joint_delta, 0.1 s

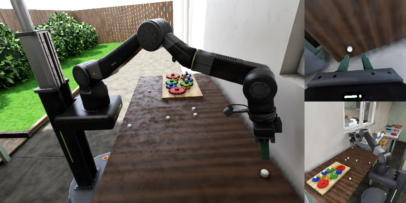R joints 26 72 30 1 64 -5, 745 -400 80, 22 -8 -97, 37 93 0, 38. Torso joints 462. Base. Camera 441 -816 490, -8 89 -46, 100 4 -8

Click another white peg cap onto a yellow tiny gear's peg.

R513539455499496507500 B500500500
